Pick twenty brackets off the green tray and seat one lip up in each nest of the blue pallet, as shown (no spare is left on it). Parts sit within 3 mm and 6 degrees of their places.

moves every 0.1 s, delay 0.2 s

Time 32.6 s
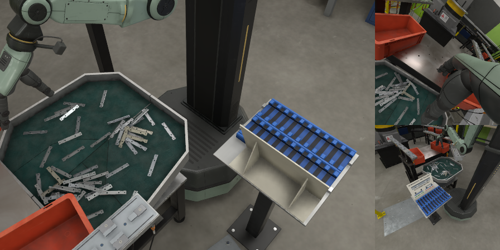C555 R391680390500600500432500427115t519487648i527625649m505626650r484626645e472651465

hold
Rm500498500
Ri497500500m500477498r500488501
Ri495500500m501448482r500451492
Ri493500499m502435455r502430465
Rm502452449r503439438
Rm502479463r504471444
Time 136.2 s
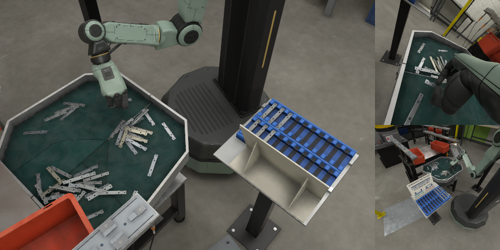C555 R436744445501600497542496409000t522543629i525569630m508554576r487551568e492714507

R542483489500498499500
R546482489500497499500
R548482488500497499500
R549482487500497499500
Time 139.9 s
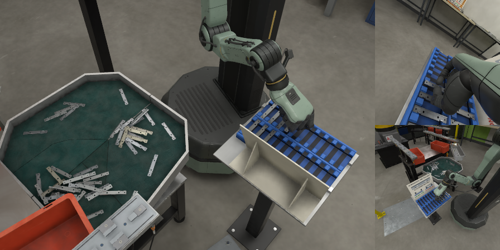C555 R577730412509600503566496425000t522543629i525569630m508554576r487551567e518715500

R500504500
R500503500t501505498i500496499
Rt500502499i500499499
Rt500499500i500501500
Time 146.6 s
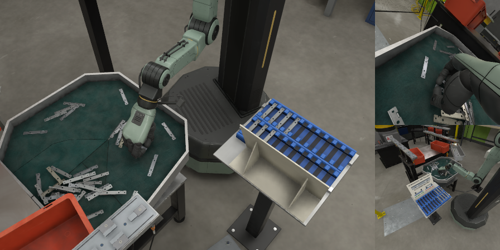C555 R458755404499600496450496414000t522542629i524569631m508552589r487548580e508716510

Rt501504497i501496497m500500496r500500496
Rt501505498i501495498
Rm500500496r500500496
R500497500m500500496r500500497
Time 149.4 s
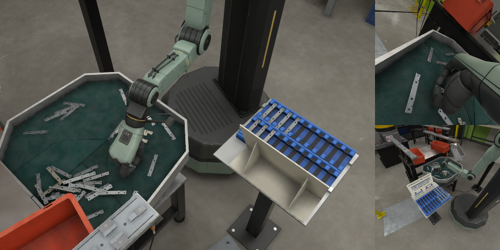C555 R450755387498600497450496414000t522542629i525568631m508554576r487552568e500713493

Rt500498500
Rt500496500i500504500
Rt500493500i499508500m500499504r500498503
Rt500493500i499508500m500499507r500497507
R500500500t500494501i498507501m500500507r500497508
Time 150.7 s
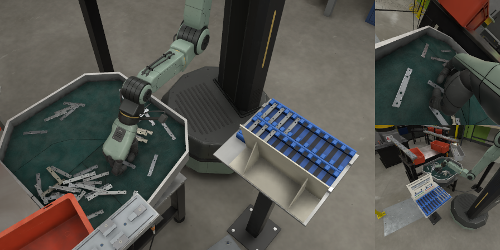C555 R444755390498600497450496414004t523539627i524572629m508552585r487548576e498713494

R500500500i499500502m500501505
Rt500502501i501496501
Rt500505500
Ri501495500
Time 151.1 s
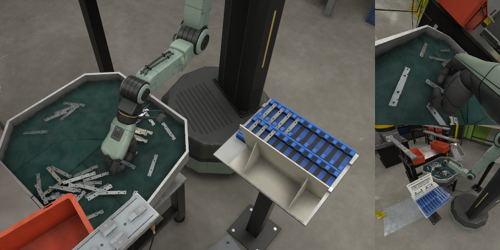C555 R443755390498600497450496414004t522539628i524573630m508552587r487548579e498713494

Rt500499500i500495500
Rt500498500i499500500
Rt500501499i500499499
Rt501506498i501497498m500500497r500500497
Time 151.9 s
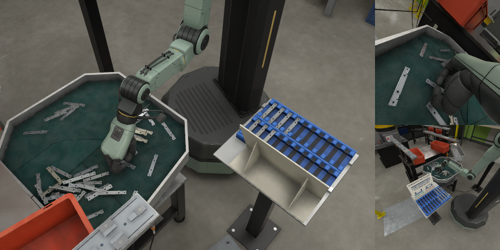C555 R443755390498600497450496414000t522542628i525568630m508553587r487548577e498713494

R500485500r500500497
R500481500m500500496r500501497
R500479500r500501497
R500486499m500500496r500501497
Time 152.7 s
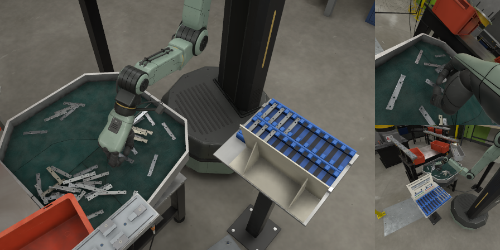C555 R443745390498600497450496414000t523542629i525568631m508553578r487549570e497712492

R512495504500499500500r499502499
R524490507500497500500
R535484510500493500500
R542482512500489499500
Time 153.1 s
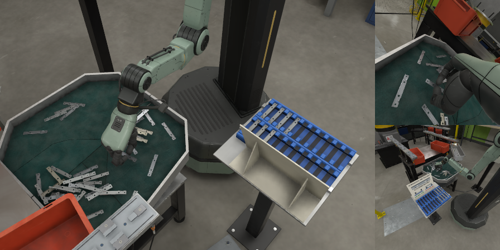C555 R447743391498600497451496413000t523542629i525568631m508554576r486551568e498713493

R545481513500486499500
R546481514501484499500
R548482514501483499500
R548484514500483499500
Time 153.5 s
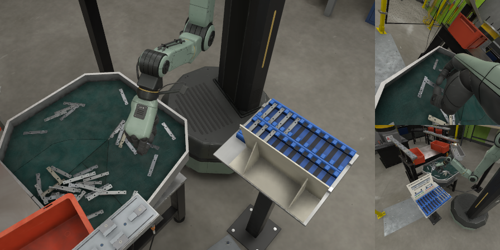C555 R469734398498600496470496405000t523542629i525568631m508554576r486552568e505715502

R548486514500482499500
R549488514501481498500
R549490514501481498500
R549492514501481499500
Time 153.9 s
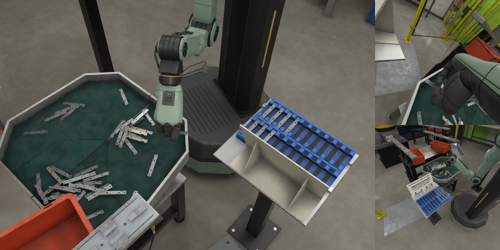C555 R487728404499600495493495400000t523542629i525568631m508554576r486552568e508716507

R549493514501481499500
R549495514501482498500
R550496513501482498500
R551496511500481499500
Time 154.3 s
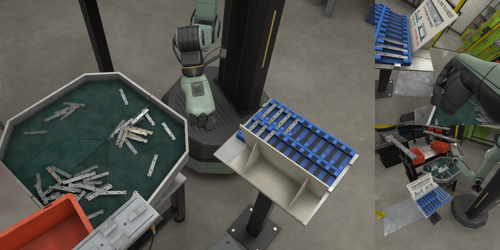C555 R509724410500600496521496402000t523542629i525568631m508554576r486552568e510716511

R552497508500481499500
R553498503501482498500
R552498494501483498500
R549498485501484498500
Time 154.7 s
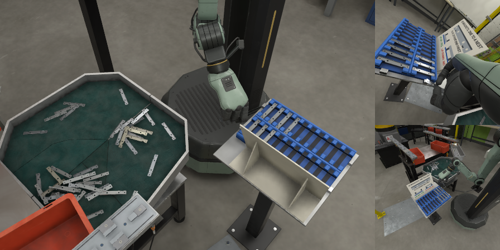C555 R532723415502600497548497412000t523542629i525568631m508554576r486552568e511716512

R543499475500485498500
R536500469500487499500
R528505469500490499500
R521510472500493499500
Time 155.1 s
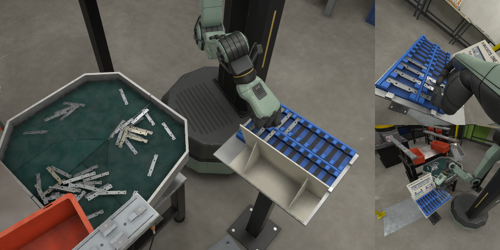C555 R552722408503600499567497426000t523542629i525568631m508554576r486552568e514715500

R514513478
R509513484499499498500
R504509492
hold
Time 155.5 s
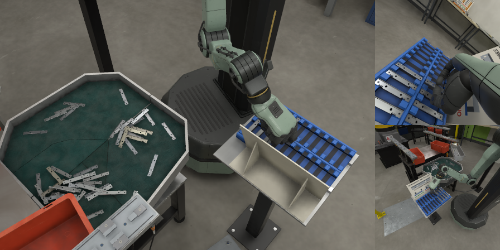C555 R561727397503600500573498432000t523542629i525568631m508554576r486552568e517712488

hold
R500500499
hold
R500504499
R499507500501501499500
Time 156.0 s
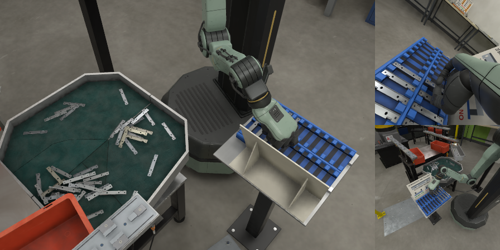C555 R562729396504600499573496432000t523542629i525568631m508554576r486552568e517712488

R499508500
R500506500
R500504500
R500503500t500505498i500496498
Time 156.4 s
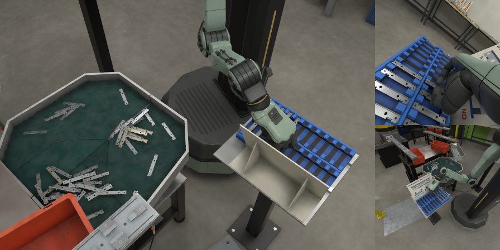C555 R562731395505600500573496431000t523542629i525568631m508554576r486552568e517712488

R500502500t500502499i500499499
Rt500499500i500501500
hold
R500502500t500498500i500501500
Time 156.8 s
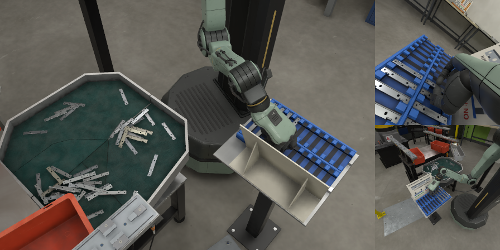C555 R562732395505600500573496431000t522542629i524568631m508554576r486552568e517712489

Rt500497501i500502500
Rt500495501i500503500
Rt500495501
Rt500495501
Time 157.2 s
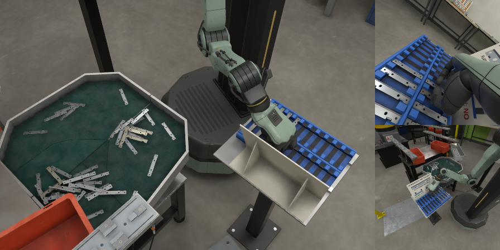C555 R562732395505600500573496431001t522542628i524570631m508554576r486552568e517712489

Rt500495502
hold
hold
Rt500496502
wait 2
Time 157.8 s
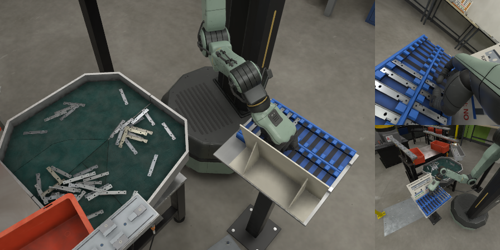C555 R562732395505600500573496431006t523538628i525572631m508554576r486552568e517712489

R499497501
R498490503t500495503i500501500
R494482508500500503500t500498501i500502500m500500501r500499501
R489477514500500505500t500503499i499502500m500499506r500498505
R480475520500499504500m500500507r501497508
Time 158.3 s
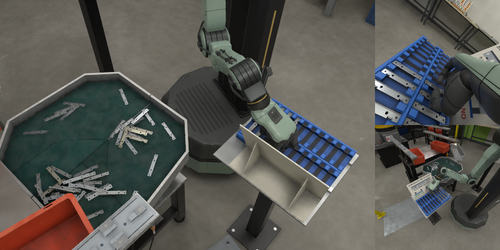C555 R561729396504600500573497431010t523534630i525572631m508554576r486552568e517712488

R470476525m500500507r501497508
R462479528t500502499m500500507r500499506
R458482527m500499506r500500504
R454487520m499500503r500500503
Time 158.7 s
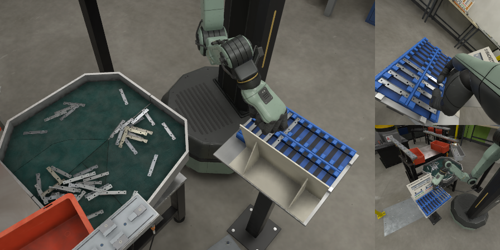C555 R550719406500600499573499432007t523538629i524574631m508554584r487548576e515713490

R450491512m499500502
R448496502501502501500
R447500494501504501500
R448504487501506501500
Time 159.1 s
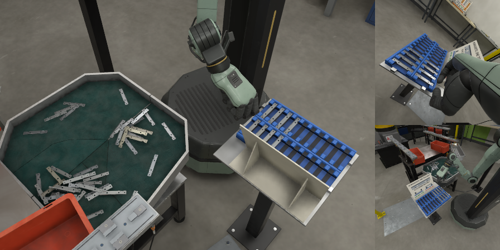C555 R529713413500600499573499431006t523539628i524574631m508553588r487548580e510714494

R449506482501508501500
R450508479501510501500m500500501
R451509477500511501500
R452510476500512501500
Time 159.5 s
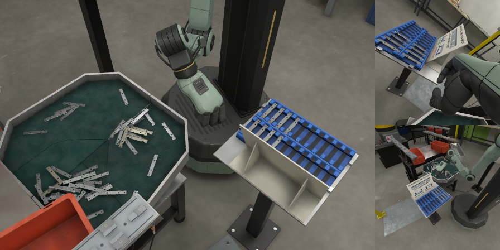C555 R506715406501600500565500424006t523539628i524574631m507553589r487548580e503712490

R453510476500512501500
R453510476499512501500
R452510475499513501500
R452510475499513501500
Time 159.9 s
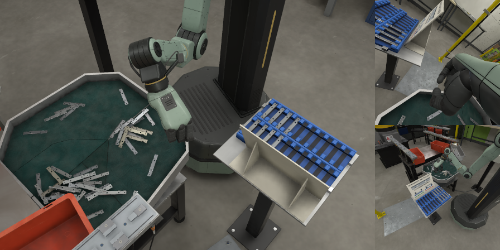C555 R483720394501600500549500413006t523539628i524574631m508553589r487548580e495709483

R453510475499512501500
R453511476500512501500
R453511476499513501500
R453513476499512502500
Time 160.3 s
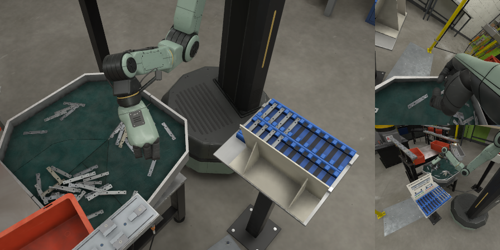C555 R462725383501600501532501405006t523539628i524574631m508553589r487548580e487705476

R454515476499511502500
R456516477499511501500
R459517478499510501500
R465517481499508501500
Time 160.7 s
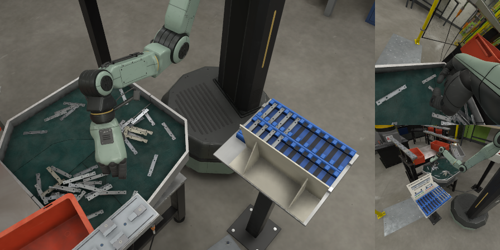C555 R444731374501600501517501401006t523539628i524574631m508553590r487548580e481700471

R470516485499506502500
R476514488
R482512491498501501500
R490507495
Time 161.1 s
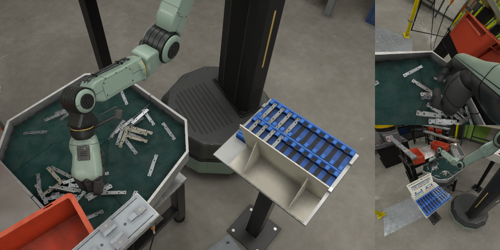C555 R430739366501600501506501400006t523539628i524574631m508553590r487548580e473693464

hold
hold
hold
R509506499
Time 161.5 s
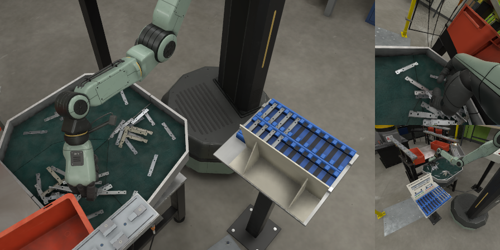C555 R426741364500600500506500400006t523539628i524574631m508553590r487548580e471691462

R518513500499500500500
R522517500
R521517500498500500500
R516517500
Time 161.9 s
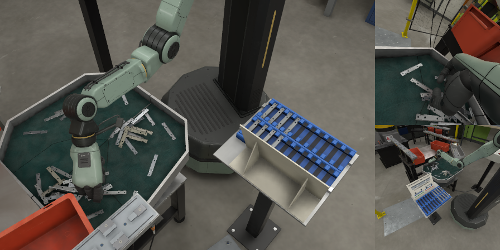C555 R431745364500600499506499400006t523539628i524574631m508553590r487548580e473693464

R510517501498500500500
R505514500
R502511500
R500506500
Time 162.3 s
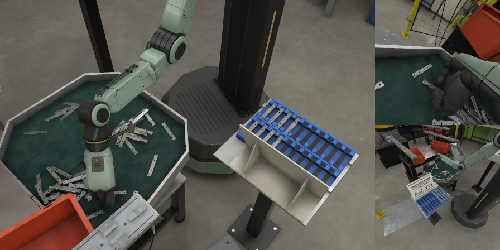C555 R437752364500600496506496400006t523539628i524574631m508553590r487548580e478697467

hold
hold
Rt499501500i500498500
Rt500504500i501495500
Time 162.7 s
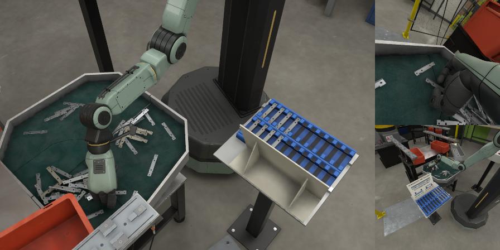C555 R438755364500600496506496400006t523539628i524574631m508553590r487548580e479698468

hold
Rt500504500i501495500
Rt500503500i501495500
Ri500495500
